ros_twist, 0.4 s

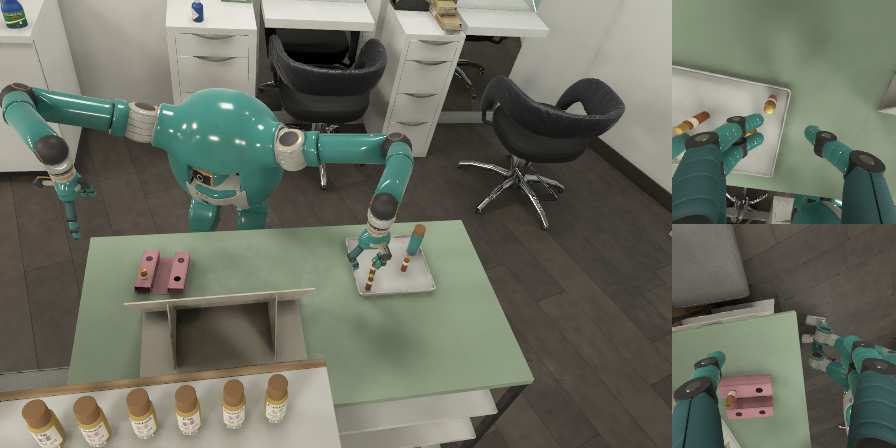R 422 -292 149, -8 6 -99, -98 -17 7, 126, tips 0 -75 145, 12 74 147, -12 74 147. L 420 502 117, 0 -2 -100, 41 -91 1, 44, tips 0 31 146, 12 -30 147, -12 -30 147. Base. Camera 1370 344 1265, -69 4 -73, -9 99 13

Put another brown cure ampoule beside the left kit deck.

right_twist: {linear: {x: 0.000, y: 0.000, z: 0.000}, angular: {x: 0.00, y: 0.00, z: 0.00}}
right_gripper: {position: 0.126}
right_thumb: {thumb_x: 0.000, thumb_y: 0.000, thumb_z: 0.000}
right_index: {index_x: 0.000, index_y: 0.000, index_z: 0.000}
right_middle: {middle_x: 0.000, middle_y: 0.000, middle_z: 0.000}
left_twist: {linear: {x: -0.011, y: 0.049, z: -0.051}, angular: {x: 0.01, y: -0.01, z: -0.04}}
left_gripper: {position: 0.045}
left_thumb: {thumb_x: 0.000, thumb_y: 0.000, thumb_z: 0.000}
left_index: {index_x: 0.000, index_y: 0.000, index_z: 0.000}
left_middle: {middle_x: 0.000, middle_y: 0.000, middle_z: 0.000}
cmd_vel: {linear: {x: 0.000, y: 0.000}, angular: {z: 0.000}}
